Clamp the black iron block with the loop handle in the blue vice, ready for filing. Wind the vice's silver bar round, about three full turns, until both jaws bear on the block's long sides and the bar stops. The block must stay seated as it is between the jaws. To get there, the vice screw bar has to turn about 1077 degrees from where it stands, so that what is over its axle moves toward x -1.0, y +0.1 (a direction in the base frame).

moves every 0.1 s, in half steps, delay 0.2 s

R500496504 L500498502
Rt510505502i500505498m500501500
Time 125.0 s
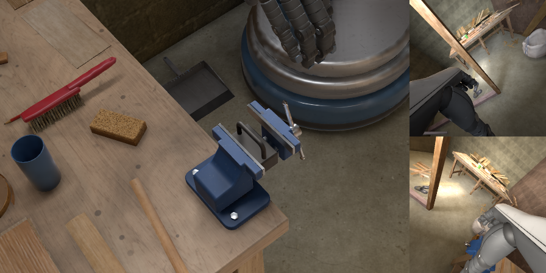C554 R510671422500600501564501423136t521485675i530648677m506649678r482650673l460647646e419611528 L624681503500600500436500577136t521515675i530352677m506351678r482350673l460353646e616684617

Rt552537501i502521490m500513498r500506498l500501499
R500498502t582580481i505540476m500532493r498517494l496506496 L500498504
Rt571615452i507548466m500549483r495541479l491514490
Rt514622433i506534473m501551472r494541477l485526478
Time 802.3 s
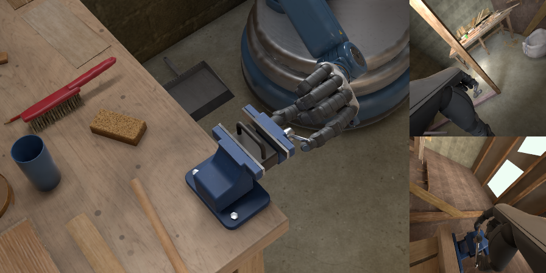C554 R511724404422497437546428447044t494526671i536621679m509562605r486557593l470555585e497681538 L624681503500600500436500577136t521516675i530352677m506351678r482350673l460353646e615683617

Rt530473502
Rt525474501
Rt529473502
Rt524474501
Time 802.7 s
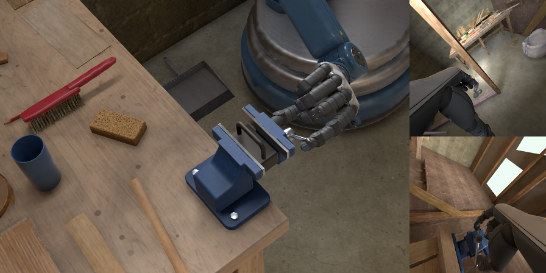C554 R511724403422497437545427448044t494525671i536621679m509562605r486557593l470555585e498681538 L624681503500600500436500577136t521516675i530352677m506351678r482350673l460353646e615683617

Rt526474502
R490494499470500485500t529473502
Rt529473502
R490494499470500483500
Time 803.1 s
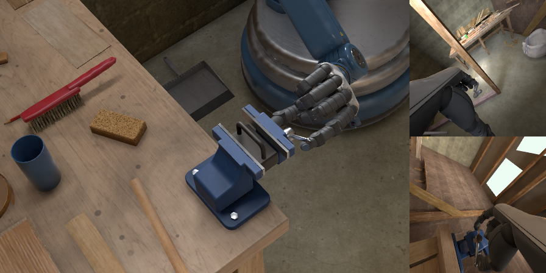C554 R511724404422496437545427448044t494526671i536621679m509562605r486557593l470555585e498681537 L624681503500600500436500577136t521516675i530352677m506351678r482350673l460353646e615683617

hold
R490494499470498483500
hold
R490494499470500483500
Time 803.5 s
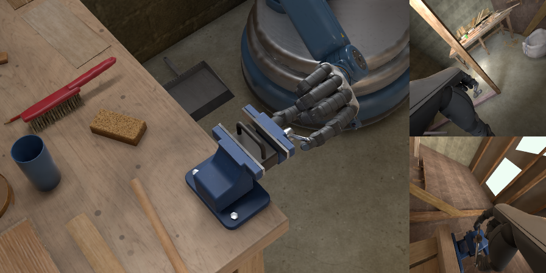C554 R511724404422496438544426449044t494526671i536621679m509562605r486557593l470555585e499681537 L624681503500600500436500577136t521516675i530352677m506351678r482350673l460353646e615683617

hold
R490494499468500483500i464523491
hold
hold
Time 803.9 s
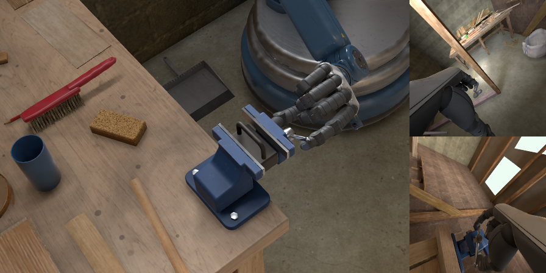C554 R511724403422496438544425450044t494526671i536621679m509562605r486557593l470555585e499681537 L624681503500600500436500577136t521516675i530352677m506351678r482350673l460353646e615683617

R490494499470500483500t525474502
R490494499468500483500
Rt527474502
R490494499468502485500t529473502
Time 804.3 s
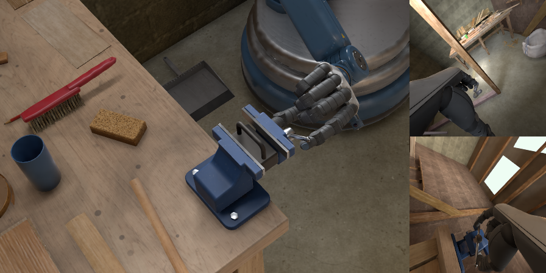C554 R511724403422497437543424451044t494526671i536621679m509562605r486557593l470555585e499681536 L624681503500600500436500577136t521516675i530352677m506351678r482350673l460353646e615683617

R490496499468502485500t526474501i464524491
hold
R490494499468500483500t530474502
Rt530473502
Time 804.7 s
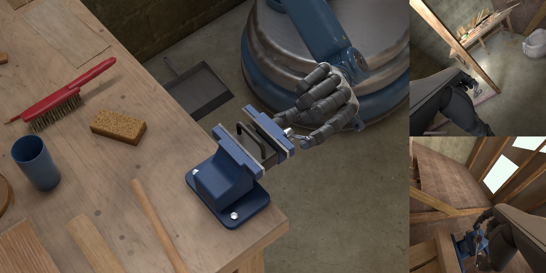C554 R511724403422496438542423452044t494526671i536621679m509562605r486557593l470555585e500681536 L624681503500600500436500577136t521516675i530352677m506351678r482350673l460353646e615683617

Rt529473502
R490494499468502485500t524475502
Rt525475502
Rt529473502
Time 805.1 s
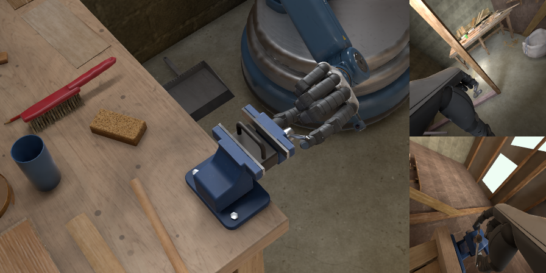C554 R511724403422497437541422453044t494526671i536620679m509562605r486557593l470555585e500681535 L624681503500600500436500577136t521516675i530352677m506351678r482350673l460353646e615683617

R490494499468502483500t524474502
Rt526474502
Rt530473502
Rt529473502
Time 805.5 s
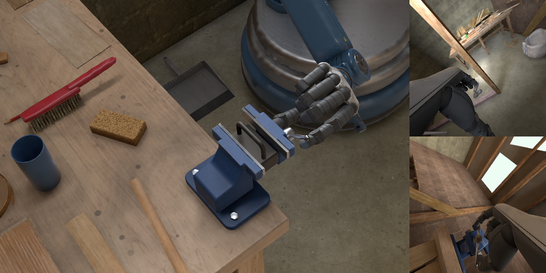C554 R511724403422496438540421454044t494526671i536621679m509562605r486557593l470555585e501681534 L624681503500600500436500577136t521516675i530352677m506351678r482350673l460353646e615683617

R490494499468502483500t530473502
Rt525474502
Rt527474502
R490494499470500485500t529473502
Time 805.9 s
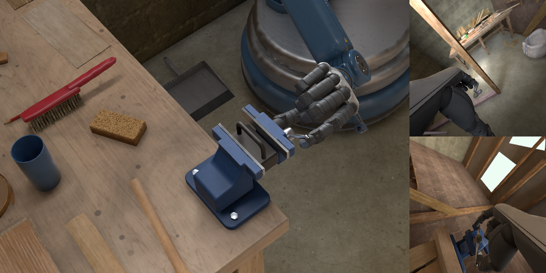C554 R511724403422496438540420455044t494526671i536621679m509562605r486557593l470555585e502681534 L624681503500600500436500577136t521516675i530352677m506351678r482350673l460353646e615683617

Rt526474502
R490494499468500483500t528473502i464524492
Rt530473502
Rt529473502
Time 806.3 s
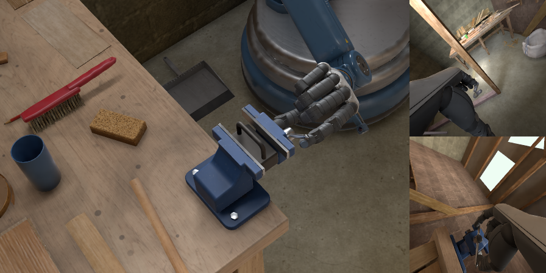C554 R511724403422497438539419456044t494526671i536620679m509562605r486557593l470555585e502681534 L624681503500600500436500577136t521516675i530352677m506351678r482350673l460353646e615683617

R490496499470502485500t524474502
Rt525474502
R490494499470502485500t529473502
R490494499470502483500t526474501i464524490
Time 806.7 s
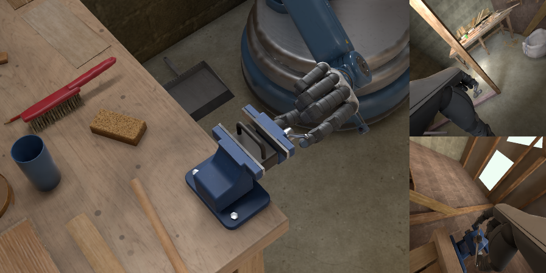C554 R511724403422496437538418457044t494526671i536620680m509562605r486557593l470555585e503681533 L624681503500600500436500577136t521516675i530352677m506351678r482350673l460353646e615683617

Rt528473502
R490494499468500483500t530473502
Rt529474502
Rt524474502i464525491
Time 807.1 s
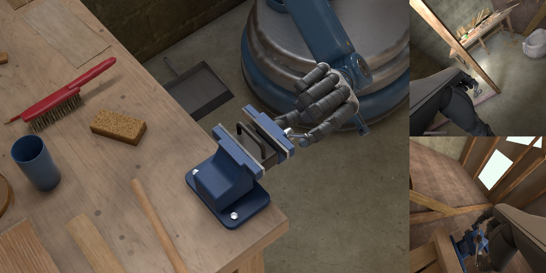C554 R511724403422496438538417458044t494526671i536620679m509562605r486557593l470555585e503681533 L624681503500600500436500577136t521516675i530352677m506351678r482350673l460353646e615683617

R490496499470502485500t531473502
hold
Rt527474502
R490494499470502485500t530474502
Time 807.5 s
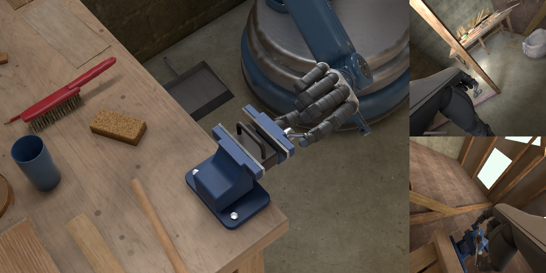C554 R511724403422497438536416459044t493526671i536620679m509562605r486557593l470555585e504681532 L624681503500600500436500577136t521516675i530352677m506351678r482350673l460353646e615683617

R490494499468502485500t526474502
Rt530473502
R490494499470500485500
R490494499470500485500i464525490
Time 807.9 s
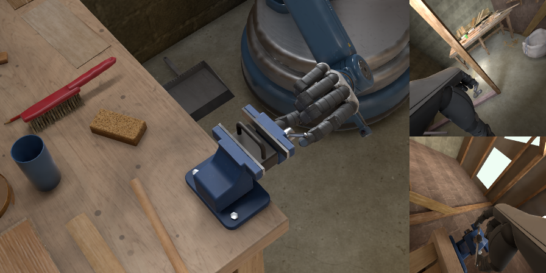C554 R511724403422496438536416460044t493526671i536621679m509562605r486557593l470555585e505681532 L624681503500600500436500577136t521516675i530352677m506351678r482350673l460353646e615683617

R490494499470502485500t527474502
R490496499468502485500t530473502
Rt526474502
Rt531473502
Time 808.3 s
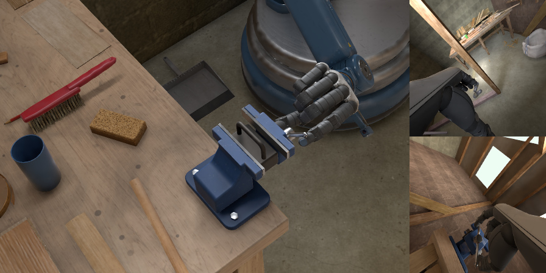C554 R511724403422497438535415461044t493526671i536620679m509562605r486557593l470555585e505681532 L624681503500600500436500577136t521516675i530352677m506351678r482350673l460353646e615683617

R490494501470502487500t530473502
R490494499468502487500t525473502
Rt530473502i463524491
R490494501470502485500t525473502
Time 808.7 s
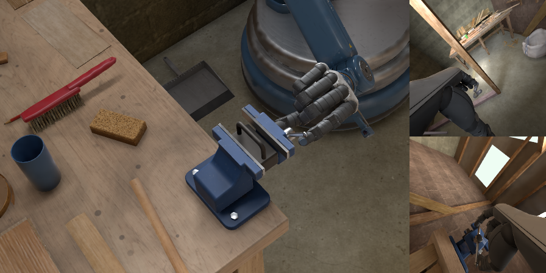C554 R511724403422497438534414462044t494527671i537621679m509562605r486557593l470555585e506681531 L624681503500600500436500577136t521516675i530352677m506351678r482350673l460353646e615683617

Rt530472502
R490494499468502487500t526473502i463524492
Rt529473502
R490494499468502485500t526473502
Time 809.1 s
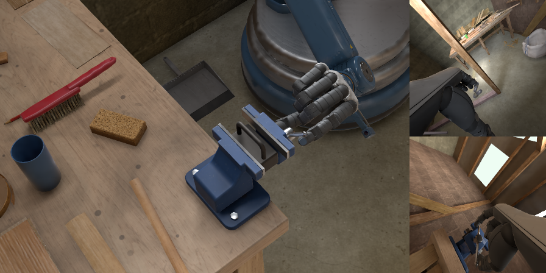C554 R511724403422497438533413463044t494527671i536621679m509562605r486557593l470555585e506681531 L624681503500600500436500577136t521516675i530352677m506351678r482350673l460353646e615683617

Rt524473502
Rt531472502
Rt526473502
R490494499468502485500t524473502i464523491
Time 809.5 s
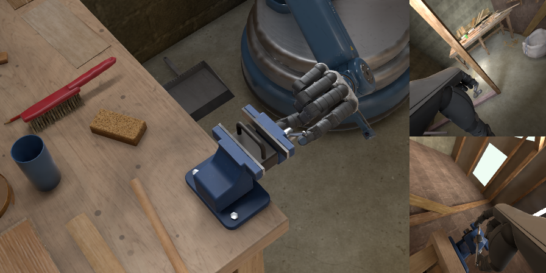C554 R511724403422496438532412464043t493527671i537621680m509562605r486557593l470555585e507681530 L624681503500600500436500577136t521516675i530352677m506351678r482350673l460353646e615683617

R490494499t530472502i464523490
Rt526473502i464522490
Rt531472502
R492490497468502487500t529470502
